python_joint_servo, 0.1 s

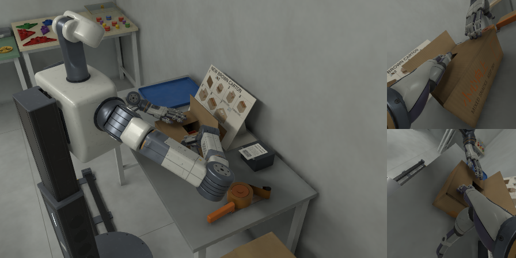R joints 42 65 -67 118 83 -47 -32, 408 -184 119, 1 2 -100, 27 96 2, 96, tips 16 -37 107, 21 130 107, 5 131 107, -13 130 104, -31 125 83. L joints 5 22 -17 107 64 -54 -43, 490 79 98, 20 -38 -90, -51 75 -43, 27, tips 56 -104 75, 27 -139 101, 4 -153 102, -18 -144 98, -40 -123 85. Torso joints 745. Base. Camera -411 -1052 1154, 56 58 -59, 73 -69 0
right.servo_j([0.735, 1.139, -1.163, 2.068, 1.442, -0.813, -0.563])
right.gripper.move(0.096)
right.move_thumb(0.016, -0.037, 0.107)
right.move_index(0.021, 0.130, 0.107)
right.move_middle(0.005, 0.131, 0.107)
right.move_ring(-0.013, 0.130, 0.104)
right.move_little(-0.031, 0.125, 0.083)
left.servo_j([0.083, 0.393, -0.289, 1.859, 1.121, -0.947, -0.747])
left.gripper.move(0.027)
left.move_thumb(0.056, -0.104, 0.075)
left.move_index(0.027, -0.139, 0.101)
left.move_middle(0.004, -0.153, 0.102)
left.move_ring(-0.018, -0.144, 0.098)
left.move_little(-0.040, -0.123, 0.085)
torso.move(0.745)
base.move(0.000, 0.000, 0.000)

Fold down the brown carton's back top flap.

right.servo_j([0.742, 1.130, -1.166, 2.063, 1.430, -0.832, -0.548])
right.move_index(0.021, 0.129, 0.107)
right.move_middle(0.004, 0.130, 0.109)
left.servo_j([0.173, 0.402, -0.283, 1.976, 1.044, -1.089, -0.525])
left.gripper.move(0.029)
left.move_thumb(0.055, -0.104, 0.075)
left.move_index(0.027, -0.142, 0.098)
left.move_middle(0.004, -0.154, 0.102)
left.move_ring(-0.018, -0.145, 0.097)
torso.move(0.744)
